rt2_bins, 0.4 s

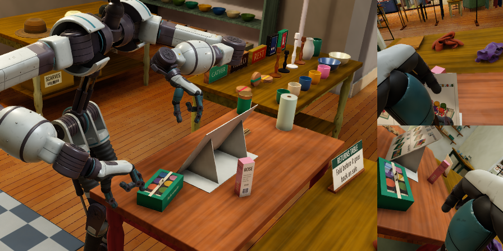R 476 -573 154, 27 20 -94, 52 79 31, 55, tips 21 6 153, 21 110 154, 9 54 93. L 508 -165 266, 19 -37 -91, -98 -13 -15, 29, tips 21 -24 153, 22 -92 155, 9 -54 92. Base. Camera 1095 -1683 1039, -32 84 -44, 92 39 6

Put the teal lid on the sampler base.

0 128 128 128 128 128 128 136 128 128 128 128 128 128 128 128 128 133 153 139 130 125 126 193 128 128 128 128 128 128 128 128 128 128 128 128
